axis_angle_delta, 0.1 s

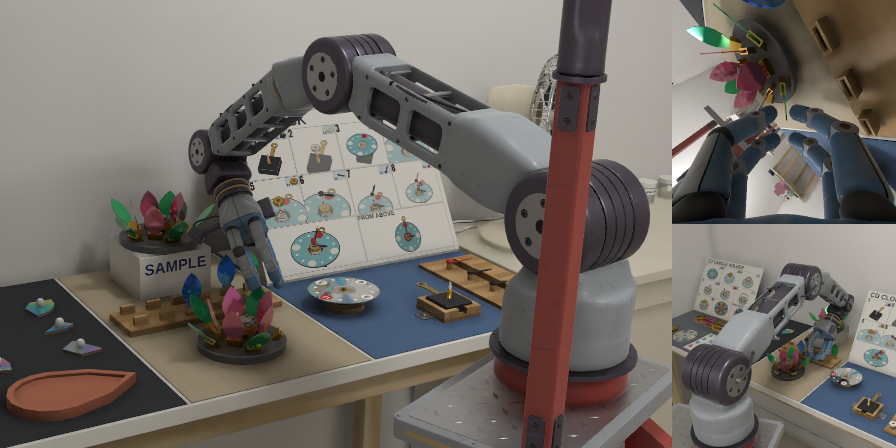R 807 -98 892, -69 31 -65, 30 -70 -65, 13, tips 18 -14 146, 18 14 146, -18 13 147, -18 -12 146. Base. Camera -247 1167 1516, 56 -77 -30, -80 -60 4

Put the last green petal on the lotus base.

position: 0.8 -1.6 1.9; rotation: -0.39 -0.75 0.53 1.9; gripper: 1.3; thumb: 0.0 0.0 0.0; index: 0.0 0.1 0.0; middle: 0.0 0.1 0.0; ring: 0.0 -0.2 0.0
base: 0.0 0.0 0.0
